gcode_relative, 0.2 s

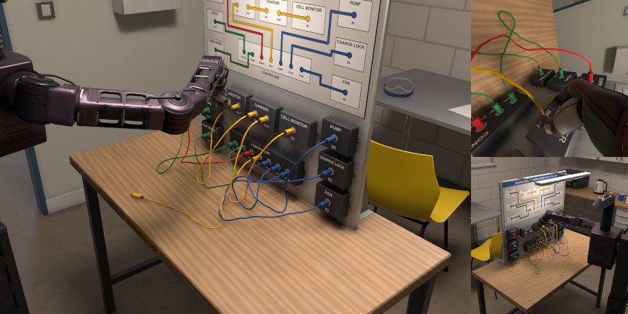R 669 -208 1045, 57 -33 -75, 21 94 -26, 0, tips 13 30 104, 14 45 105, 6 36 58, -8 34 52, -17 33 47. Base. Camera -382 -1138 1568, 68 58 -45, 65 -76 0

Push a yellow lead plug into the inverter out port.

G91 G1 X3.2 Y-0.5 Z2.6 A0.0 B0.0 C0.0 S0.2
M100 (thumb) 0.0 2.1 0.1
M100 (index) 0.4 -1.7 -0.5
M100 (middle) 0.0 0.0 -1.5
M100 (ring) 0.1 -0.1 -1.1
M100 (little) -0.2 0.0 -1.1
